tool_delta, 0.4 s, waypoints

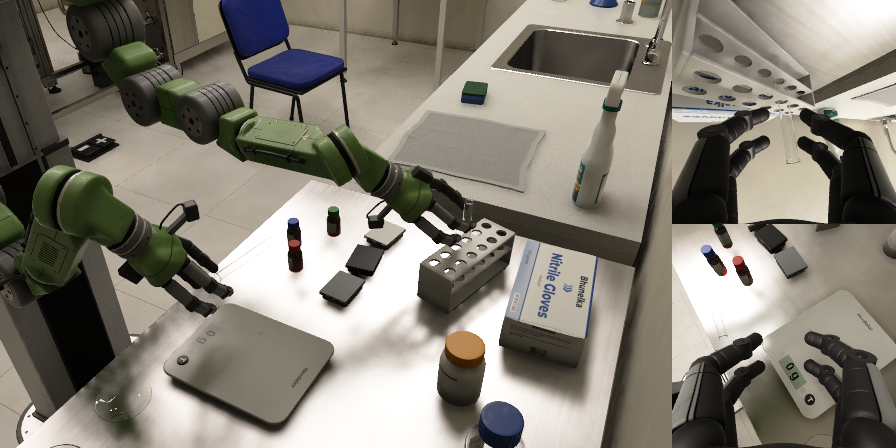R -205 590 667, 50 82 29, 50 1 -87, 46, tips 18 -31 147, 18 31 147, -18 32 146, -18 -31 146. L 201 577 815, 80 59 13, -8 -11 99, 33, tips 18 25 146, 18 -24 146, -18 -25 146, -18 25 146. Camera 695, -1 58 81, 100 2 0

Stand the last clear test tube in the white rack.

R548410528516500476499i500500500m500500500r500500500 L466554457493501495501t500500500i500500500r500500500
